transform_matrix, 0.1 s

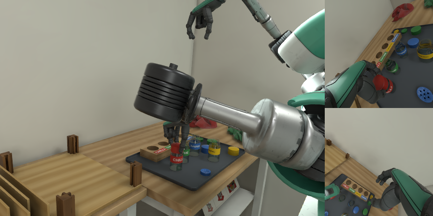R 512 -118 489, -1 -1 -100, 100 0 -1, 45, tips 15 17 124, 24 77 126, 6 77 126, -10 40 66, -21 39 59. L 488 6 93, 0 1 -100, -88 48 0, 36, tips 13 -19 124, 24 -69 124, 5 -71 123, -10 -43 56, -22 -42 51. Base. Camera 7 745 449, 59 -77 -24, -79 -62 5
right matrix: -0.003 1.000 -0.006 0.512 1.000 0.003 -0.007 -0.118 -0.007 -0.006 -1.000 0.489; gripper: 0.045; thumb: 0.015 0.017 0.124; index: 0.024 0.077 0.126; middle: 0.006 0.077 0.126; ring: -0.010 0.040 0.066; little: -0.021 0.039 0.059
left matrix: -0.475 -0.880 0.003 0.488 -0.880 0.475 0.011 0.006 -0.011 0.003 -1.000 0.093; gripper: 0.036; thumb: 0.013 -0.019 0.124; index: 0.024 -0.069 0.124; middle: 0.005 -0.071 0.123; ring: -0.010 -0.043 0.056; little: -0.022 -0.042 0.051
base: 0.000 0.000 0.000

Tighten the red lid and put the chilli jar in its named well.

right matrix: -0.003 1.000 -0.008 0.515 1.000 0.003 -0.007 -0.119 -0.007 -0.008 -1.000 0.488; index: 0.024 0.077 0.125; little: -0.022 0.039 0.059
left matrix: -0.813 -0.582 -0.012 0.486 -0.583 0.813 0.008 0.006 0.006 0.014 -1.000 0.075; gripper: 0.021; thumb: 0.020 -0.063 0.107; index: 0.021 -0.048 0.118; middle: 0.005 -0.051 0.117; ring: -0.011 -0.042 0.057
